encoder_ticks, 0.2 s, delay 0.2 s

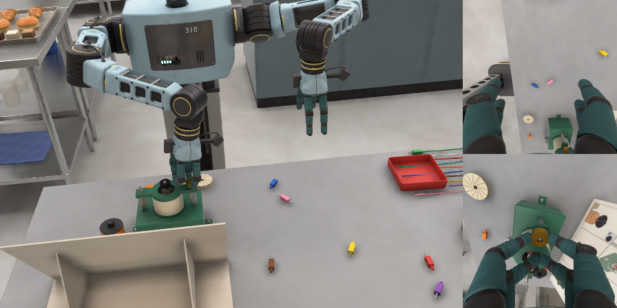R joints 98 4 -102 68 -85 89 -132, 523 -12 152, 5 -17 -98, 97 26 0, 20, tips 19 -18 131, 19 18 131, -19 6 127, -19 -6 127. L joints 135 74 -124 115 -76 93 38, 409 331 236, 0 0 -100, 100 0 0, 112, tips 19 66 131, 19 -66 131, -19 -66 131, -19 66 131. Torso joints 688. Base. Camera 1477 76 885, -82 3 -57, 8 99 -6
3159,2098,883,2821,1076,3065,542,20,19,-18,131,19,18,131,-19,6,127,-19,-6,127,3578,2896,635,3360,1180,3111,2478,112,19,66,131,19,-66,131,-19,-66,131,-19,66,131,688,0,0,2048

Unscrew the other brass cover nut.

3167,2082,885,2779,1126,3102,786,30,19,-23,131,19,24,131,-19,12,127,-19,-12,127,3579,2895,635,3360,1180,3112,2478,112,19,66,131,19,-66,131,-19,-66,131,-19,66,131,688,0,0,2048
